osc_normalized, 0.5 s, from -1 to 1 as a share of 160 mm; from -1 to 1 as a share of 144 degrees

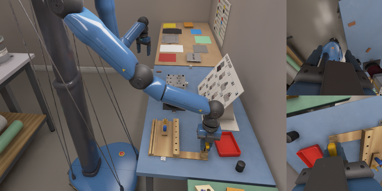R 617 -254 892, -1 -1 -100, -100 1 1, 19. L 239 516 1003, 0 0 -100, 88 -47 0, 77. Base. Camera 430 -914 1650, -12 80 -59, 99 12 -3

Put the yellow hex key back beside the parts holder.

[-0.003, 0.000, -0.004, 0.000, 0.000, 0.000, 0.35, 0.000, 0.000, 0.000, 0.000, 0.000, 0.000, -0.65, 0.000, 0.000, 0.000]
